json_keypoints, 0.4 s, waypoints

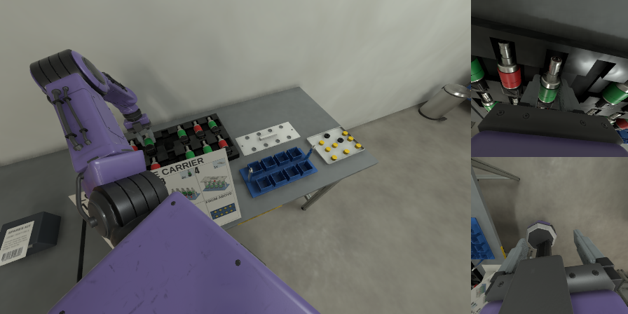R 459 -419 332, 0 0 -100, -33 -95 0, 94. L 249 683 55, -13 -26 -96, 90 -44 0, 37. Base. Head 38 56. Camera 106 45 669, 44 34 -83, 61 -79 0
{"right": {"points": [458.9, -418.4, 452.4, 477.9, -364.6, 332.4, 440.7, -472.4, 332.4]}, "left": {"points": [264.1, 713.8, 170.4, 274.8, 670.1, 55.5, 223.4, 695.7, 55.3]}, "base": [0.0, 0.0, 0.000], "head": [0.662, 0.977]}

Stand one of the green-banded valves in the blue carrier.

{"right": {"points": [458.7, -419.6, 452.1, 477.7, -365.7, 332.2, 440.5, -473.4, 332.0]}, "left": {"points": [297.1, 675.7, 197.6, 280.8, 629.4, 87.6, 261.3, 631.6, 91.4]}, "head": [0.660, 0.977]}
